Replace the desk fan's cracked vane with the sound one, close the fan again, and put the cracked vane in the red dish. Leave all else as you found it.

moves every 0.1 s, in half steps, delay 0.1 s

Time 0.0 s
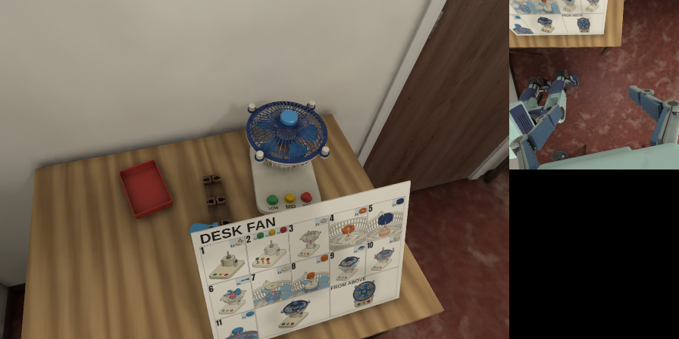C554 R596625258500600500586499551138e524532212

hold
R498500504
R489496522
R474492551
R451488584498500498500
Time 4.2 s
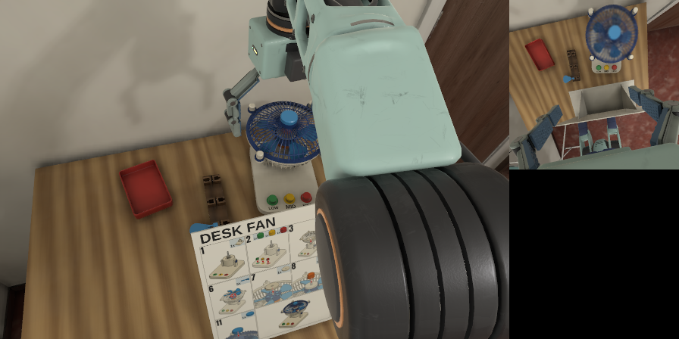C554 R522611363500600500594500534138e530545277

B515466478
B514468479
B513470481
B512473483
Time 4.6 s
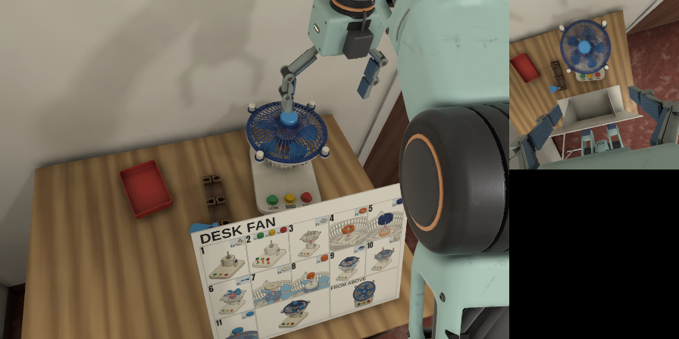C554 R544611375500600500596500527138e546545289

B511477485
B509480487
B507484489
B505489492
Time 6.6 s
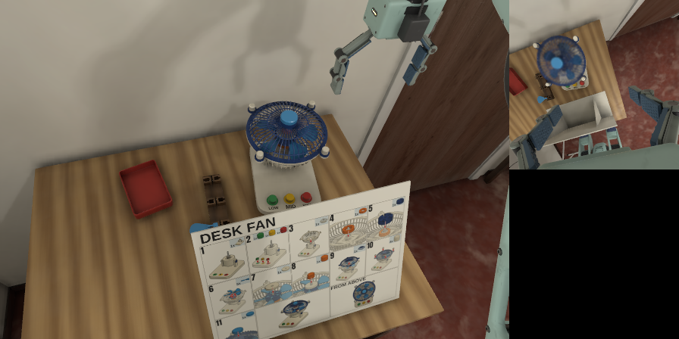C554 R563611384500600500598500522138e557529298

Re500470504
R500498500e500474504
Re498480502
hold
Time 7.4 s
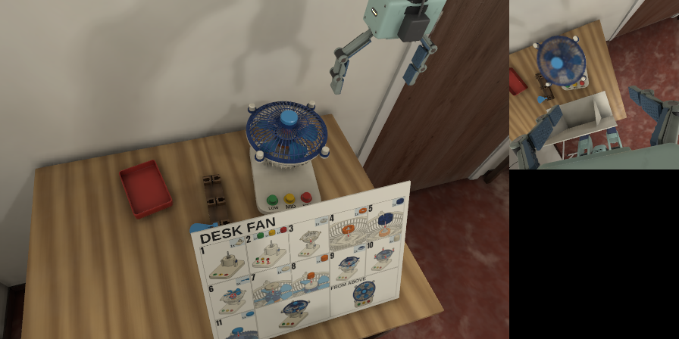C554 R563611384500600500598500522138e557522299

hold
R494518502500490500460
R488542502500480500460
R482568503500468500460
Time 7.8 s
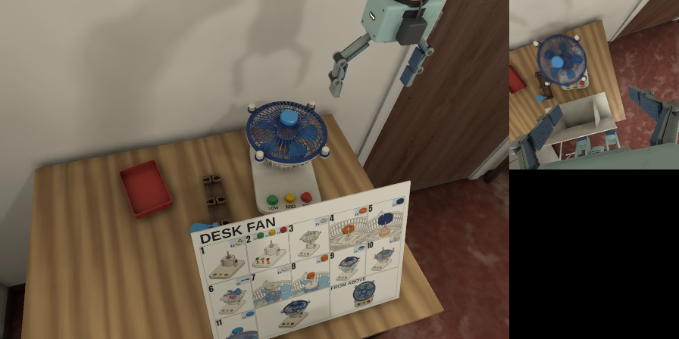C554 R561616385500600500596500529130e556523300

R476584505500458500460
R472592507500454502460
R470598507500454502460
R472594507502456500460
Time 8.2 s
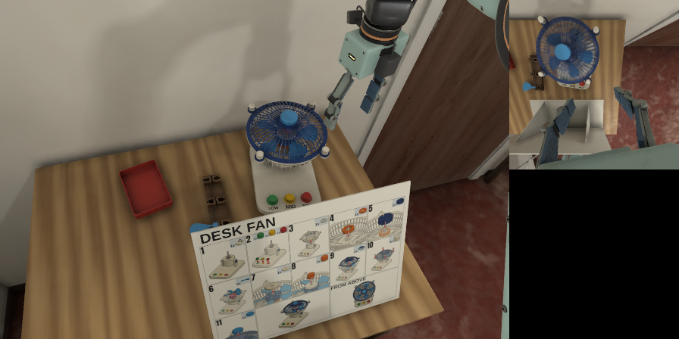C554 R555636386500600499581501559074e556529307

R474586505502458500466
R480566505502466500500
R488542504500478500500
R496520500500490500500
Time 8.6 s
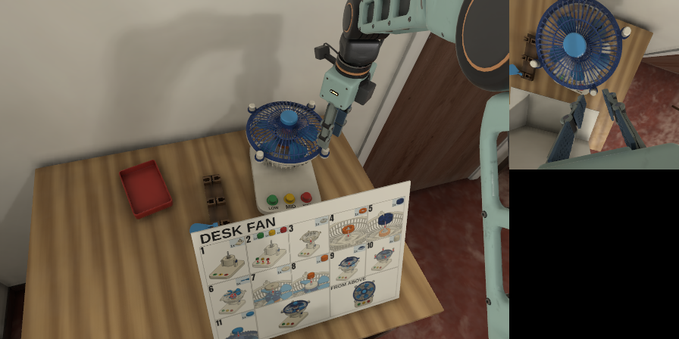C554 R551651387500600500563500578040e555535312

R498506500
hold
hold
hold
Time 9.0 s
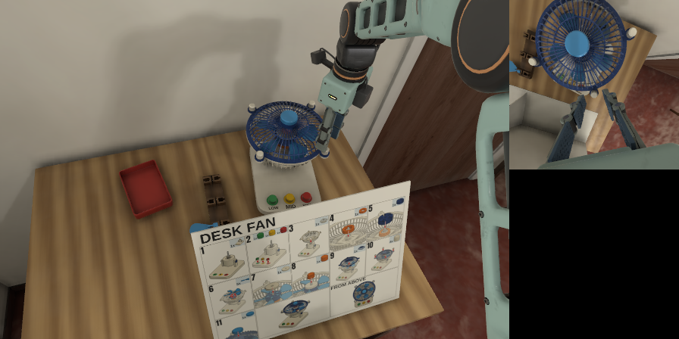C554 R551651387500600500562500578040e555536313

hold
hold
R502500500
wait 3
R498520500500500502485
R498540498
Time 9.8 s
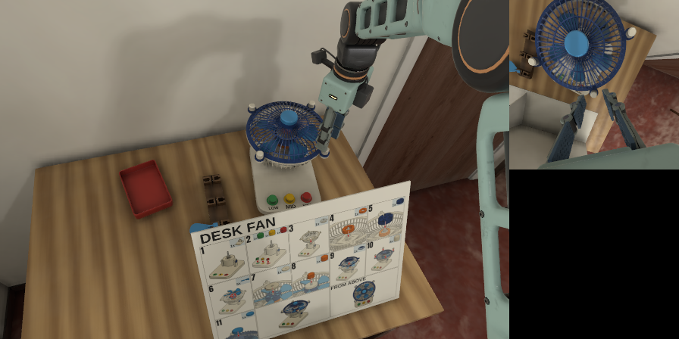C554 R551652387500600500562500578040e555536313

R500544498
R500532498
R500516500
hold
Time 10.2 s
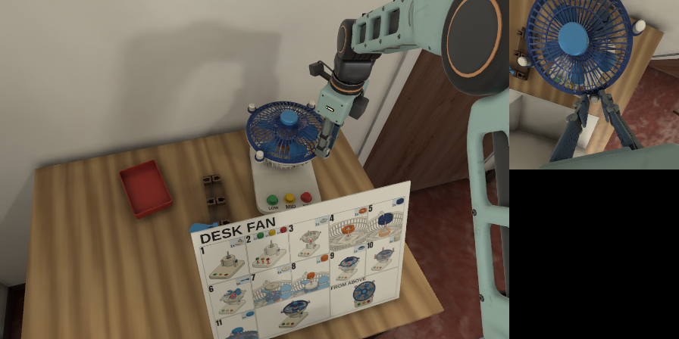C554 R551660387499600500562501578025e555539316

R500502500502500500475
hold
hold
hold
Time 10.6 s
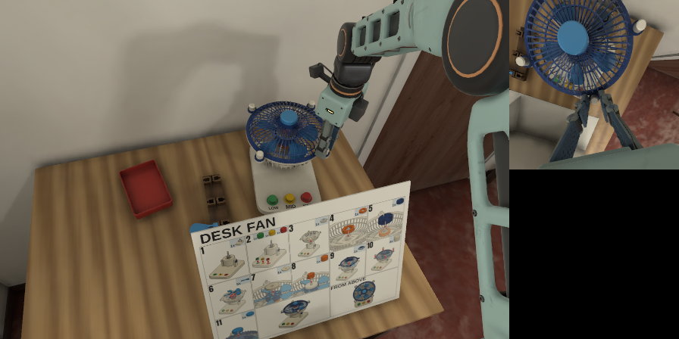C554 R551660387499600501562500578016e555539315

hold
hold
hold
hold
R500500502494498494500
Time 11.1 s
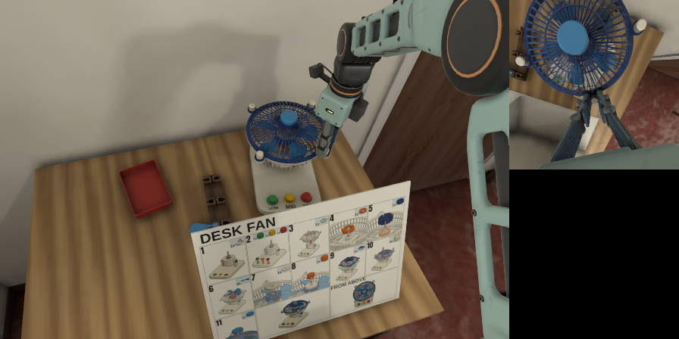C554 R551660387499600501562500578016e555539315

R498500502490500488500
R498500502488500486500
R498500502490500488500
hold
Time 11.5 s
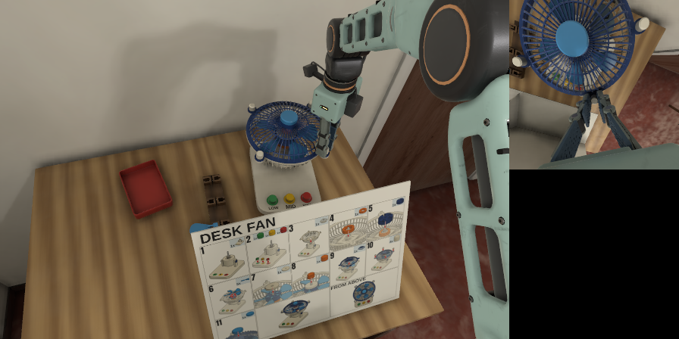C554 R550660387508600494562500579016e550544318

R500500500502500500500
R502498500510500512500
R504492498513500518500
R502484498510500514500
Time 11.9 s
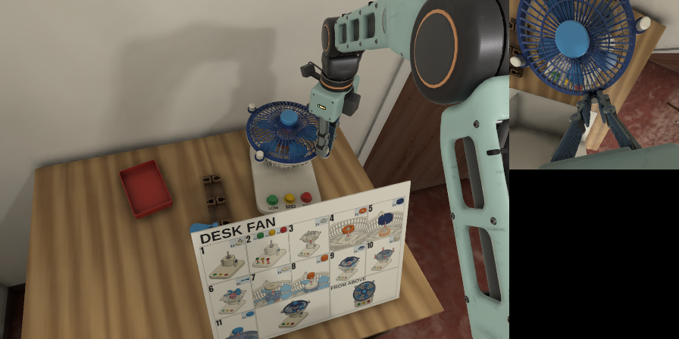C554 R550659387504600497562500579016e554540316

R500480500
R500488500500500500500
R500496500
hold
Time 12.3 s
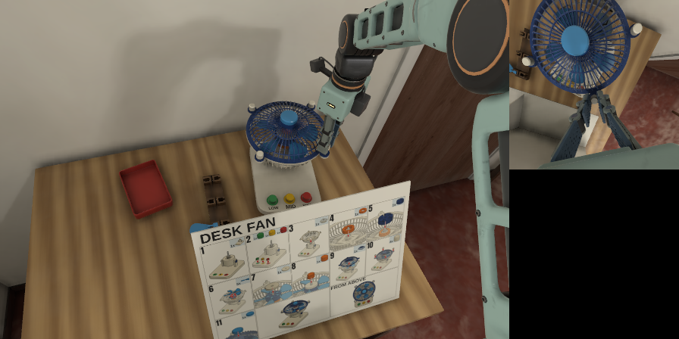C554 R551656387499600500562500579016e556537314

hold
R514480500
R532466501
R556486500
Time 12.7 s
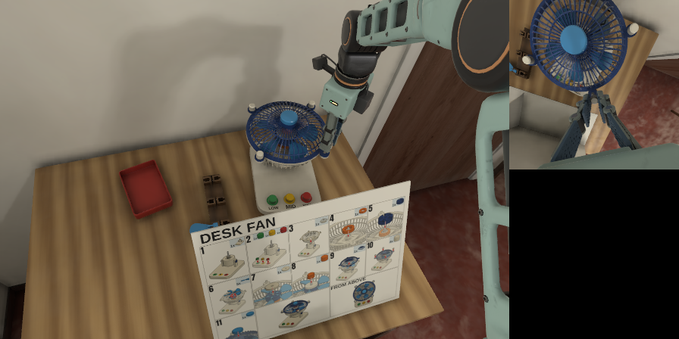C554 R554653387500600500562500579016e557536313

R572522500
R564568502
R546598502
R534612501e509558540
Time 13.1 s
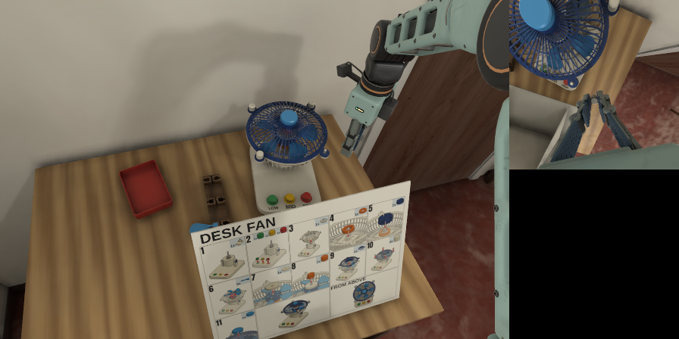C554 R567665387499600499562501578016e564542318

R530610501
R526604501
R518588501
R510572498
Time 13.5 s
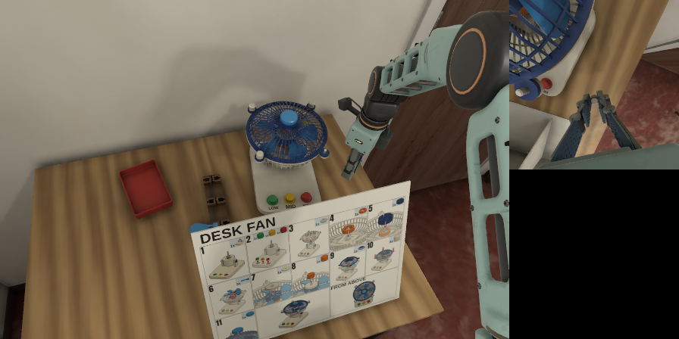C554 R573688387499600500562501579016e566556326

R504556498
R502536500
R500522500
R500512500
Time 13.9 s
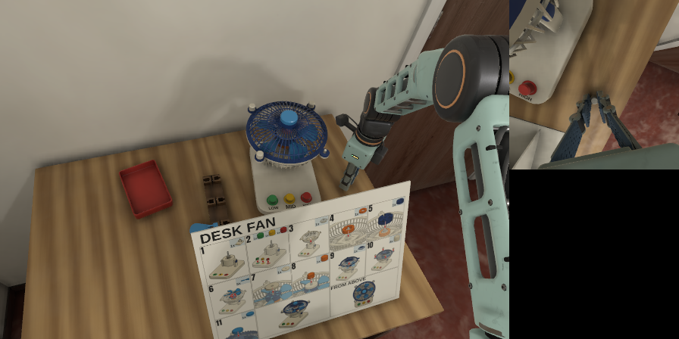C554 R574697387500600500562500579016e567562329

R500504500500500500520
R500500500
hold
hold
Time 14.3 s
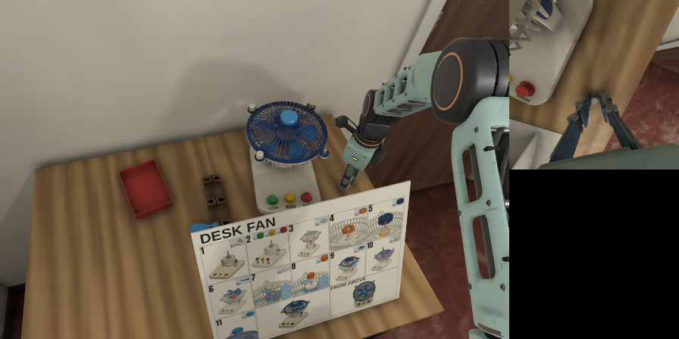C554 R573697387500600500562500579034e567562329

hold
hold
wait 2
R500478500
R500452500500500500504
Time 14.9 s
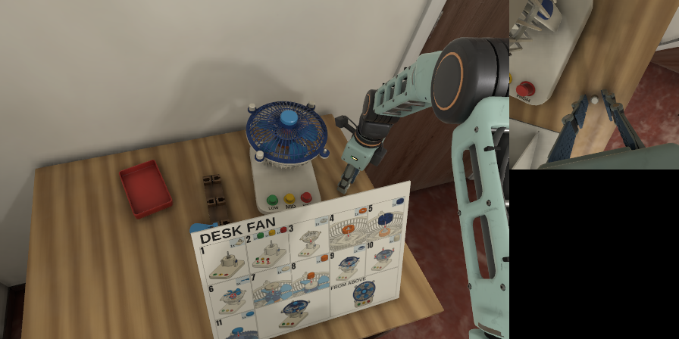C554 R573696387500600500562500579036e567561328

R496420504504500504500
R490402504506500508500
R488390508508500512500
R482386509510500514500
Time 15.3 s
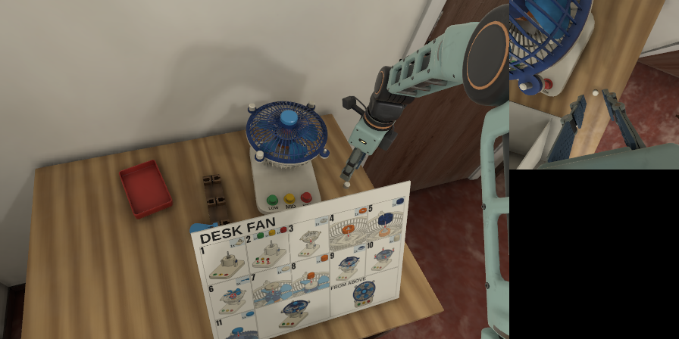C554 R572675388494600505562500579040e570546321

R476388511511500516500
R467394515511500516500
R449404526512500514500
R431424536508500512500
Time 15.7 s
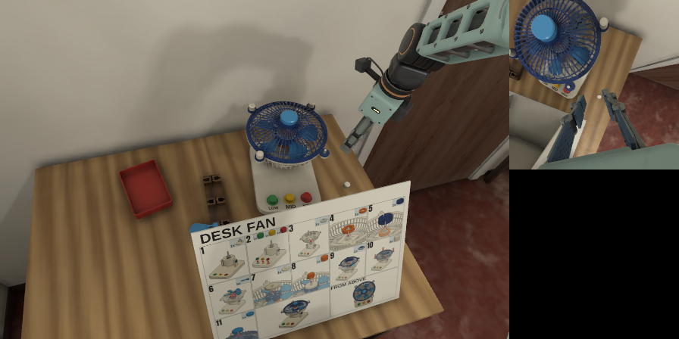C554 R564652392483598514562499578040e573533310

R410452547504500508500
R402476551
R396490553
R396494553
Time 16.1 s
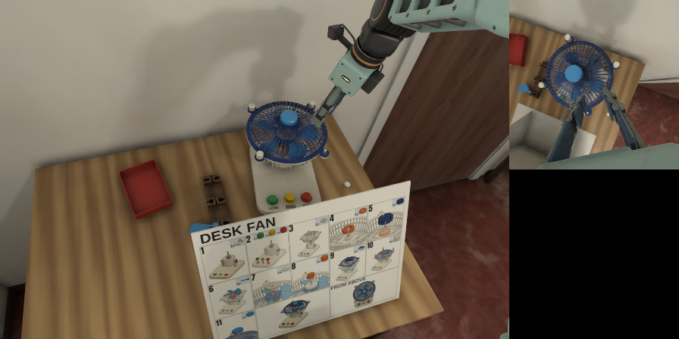C554 R543644403480597516562500578040e564536314

R394498555
R396506553
R400520551
R408532547
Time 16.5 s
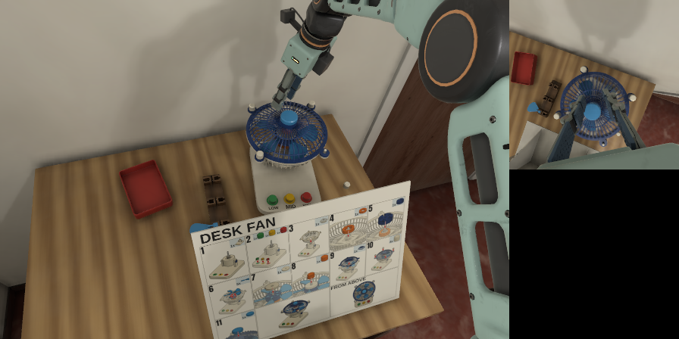C554 R520645414480597515562501578040e552550322

R431532536
R453524524
R478510513
hold
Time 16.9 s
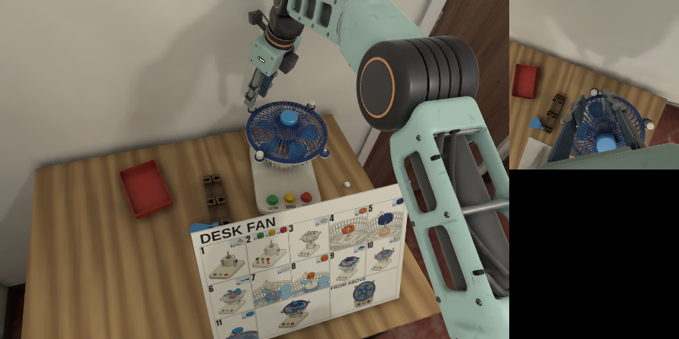C554 R509651420480597515562501578040e545563327

hold
hold
hold
R500524502502500500486
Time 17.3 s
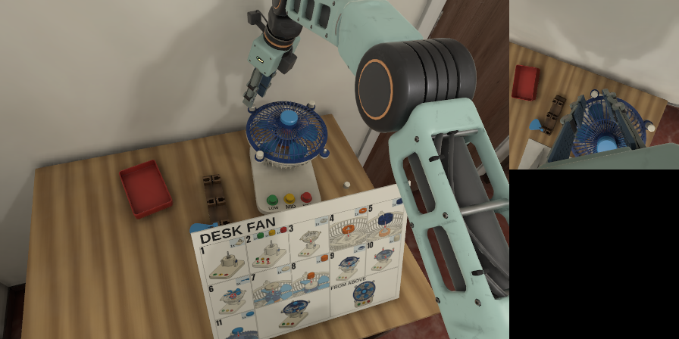C554 R509651420479597516562500578040e545562326

R498544502
R498544502
R498530502
R500518500
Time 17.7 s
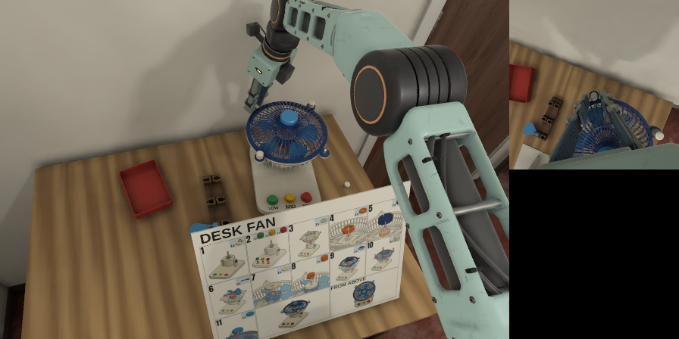C554 R509659420479596517562500578026e545566328

hold
hold
R500504500498500500490
R500504500498500500490
R500506500500500500490
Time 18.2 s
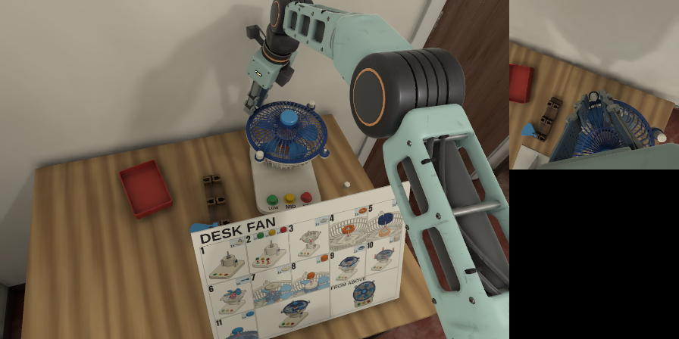C554 R509659421479596516562500578024e545567328

R500504498500500500480
hold
hold
hold
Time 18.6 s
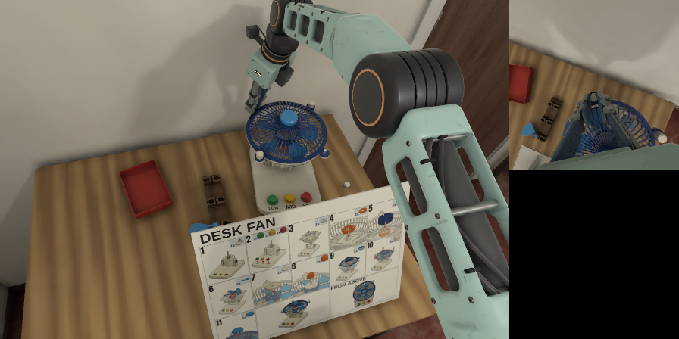C554 R508659420479596517562500578016e545566328

hold
R502504500504500506500
R502502498510500512500
R504502498510502512500
